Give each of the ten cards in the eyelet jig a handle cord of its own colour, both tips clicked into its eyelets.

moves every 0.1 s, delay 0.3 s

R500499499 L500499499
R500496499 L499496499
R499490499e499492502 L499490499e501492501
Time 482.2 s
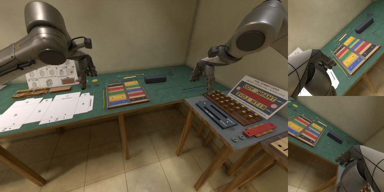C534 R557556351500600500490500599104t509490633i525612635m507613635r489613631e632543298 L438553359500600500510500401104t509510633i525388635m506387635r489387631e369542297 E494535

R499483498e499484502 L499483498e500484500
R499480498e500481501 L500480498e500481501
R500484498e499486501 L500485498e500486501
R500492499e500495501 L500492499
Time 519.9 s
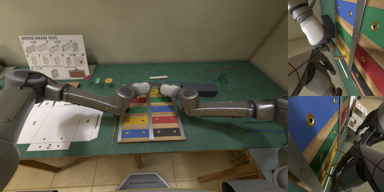C548 R533626379517548586402500520000t518542622i520558622m507549568r489546560e626578300 L494617374484548586402500481021t515475623i517424624m507453580r489456571e394567320 E498549

Rt504508497
Rt504508497
Rt504508497
Rt504508497
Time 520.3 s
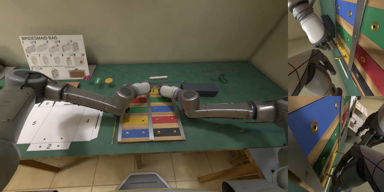C548 R533626378517548586402500520000t518542622i520558622m507549568r489546560e626578299 L494617374484548586402500481021t515475623i517424624m507453580r489456571e394567320 E498549

Rt504508497
Rt504508497
Rt505516493i503485491m500500501r500500501
Rt506525487i505477483
Rt506527485i506476482
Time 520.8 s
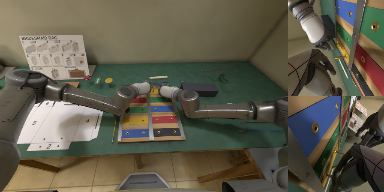C548 R533626377517548586402500520000t518542622i520558622m507549568r489546560e626578299 L494617374484548586402500481021t515475623i517424624m507453580r489456571e394567320 E498549

Rt506528485i506475481
R499500499m500500499r500500499
R499501499
R499503499i506474481
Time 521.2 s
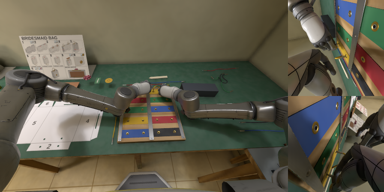C548 R533626378517548586402500520000t518543622i519558622m507549569r489546561e626578299 L494617374484548586402500481021t515475623i517424624m507453580r489456571e394567320 E498549

R499506498
R499508498
R500509499
R500510499
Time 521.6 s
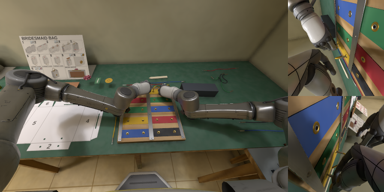C548 R533627378517548586402500520000t518543622i520558623m507549568r489546560e626578299 L494617374484548586402500481021t515475623i517424624m507453580r489456571e394567320 E498549

R500510499
hold
Rt504528484i506475481
R499507498t504528484
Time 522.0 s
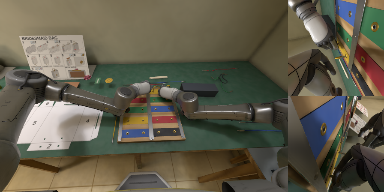C548 R533629378517547586402500520000t518543622i519558623m507548568r489546560e626581299 L494617375484548586402500481021t515475623i517424624m507453580r489456571e394567321 E498549

Rt504528484
Rt504528484
Rt504528484
Rt503527485i505476482
R499506499t501514494i502488493 L499495500
R499505499t500499500i500499500 L499489500
R499503498i500501500 L499485500
R500499498t500499500 L500484499
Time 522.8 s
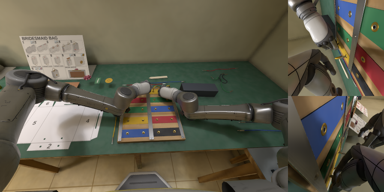C548 R533629378517547586402500520000t518542622i520558623m507548568r489546560e626581299 L494617375484548586402500481021t515475623i517424624m507453580r489456571e394567321 E498549

R499491493t500499500i500502500 L500487499
R497484485t500498500i500502500e504489501
R496474484t499495500i499506500m500500502r500499502e504482504 L499498498
R497465491t499492500i499509501m500499506r500499506e504476506
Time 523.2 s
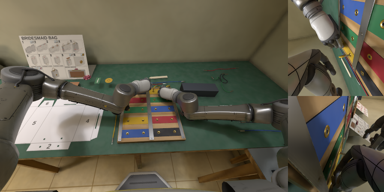C548 R533630377517548586402500520000t518541622i519558623m507548568r489546560e626581298 L494612374484548586402500481021t515475623i517424624m507453580r489456571e394563320 E498549

R498463498t498490500i498512501m500499506r500497507e504476506
R499469501500500500500t498489500i498511500m500500507r500498507e502478506
R500480500m500500506r500499505
R500490499m500500505
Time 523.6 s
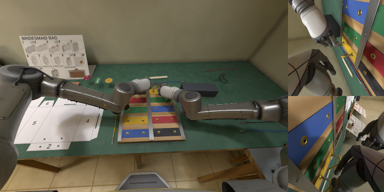C548 R532618373517548586402500520006t517535622i519566623m507548572r489545564e628571300 L494611374484548586402500481021t515475623i517424624m507453580r489456571e393563321 E498549

Rm500499503r500500502
Ri500501500
R499500499m500500501
hold
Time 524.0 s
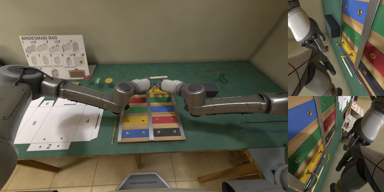C548 R532611373517548586402500519020t516526622i517575623m507547579r489543570e629567300 L494611374484548586402500481021t515475623i517424624m507453580r489456571e393563321 E498549

hold
R499500499
hold
hold
hold
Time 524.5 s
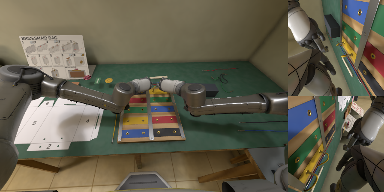C548 R531611373517548586402500520020t516525622i517576623m507547580r489543571e629567301 L494611374484548586402500481021t515475623i517424624m507453580r489456571e393563321 E498549

R500497499 L500496499
R500490499e500491500 L500490499e500489500
R499481499e499482501 L499481499e500480500
R499474499e499476501 L499474499e500475500
R499472498e500475501 L499472499e500475500
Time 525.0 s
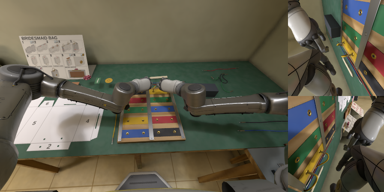C548 R532611373517548586402500520020t516525622i517576623m507547580r489543571e629567300 L494611374484548586402500481021t515475623i517424624m507453580r489456571e393562321 E498549

R499471499e500474501 L500471499e500474500
R500474499e499476501 L500474499e500476500
R500481499e499480500 L499481499e500480500
R499490499e499490500 L499490499
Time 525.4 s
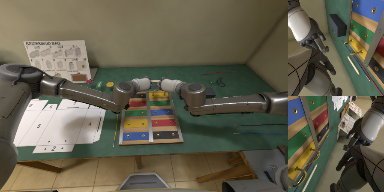C548 R531610373517548586402500519020t516525622i517576623m507547580r489543571e629567301 L494610374484548586402500481021t515475623i517424624m507453580r489456571e393561321 E498549

R499497499e499496501
Re499500501
hold
hold
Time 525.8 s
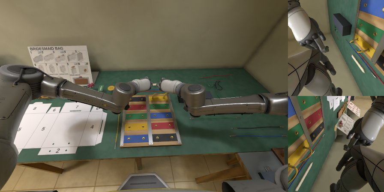C548 R531612373517548586402500520020t516525622i517576623m507547580r489543571e629568301 L494612374484548586402500481021t515475623i517424624m507453580r489456571e394563321 E498549

R508498501499503503500 L491505500501500500500
R517498503497507505500 L482511503503501500500t500501500i500498500
R525499505495511507500 L473517505504501501500
R529499506495513509500 L469519506505501501500i500499500
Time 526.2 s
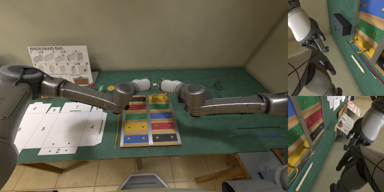C548 R533612373518549585402498521020t516525622i517576623m507547580r489543571e629568299 L493612375484548586402500481021t515475623i517424624m507453580r489456571e393563320 E498549

R532499506495514510500 L469520505505501501500e478514482
R533499506494515510500 L471519505505501501500e481513483
R534499507494515510500 L476516504504501501500e485512485
R534499507494515510500 L482512503503501500500e489509488
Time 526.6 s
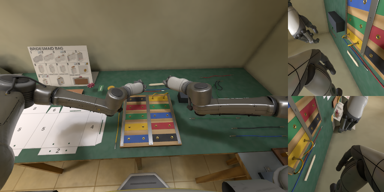C548 R543612375524556579407490535020t516525622i517576623m507547580r489543571e633567295 L483619377484543589402500483023t515476623i517422624m507453580r489456571e386568315 E498549

R534499507494515510500 L489506502502500500500
R534498507494515510500
R535498504494515510500e508489489
R536499500494515510500e509487487
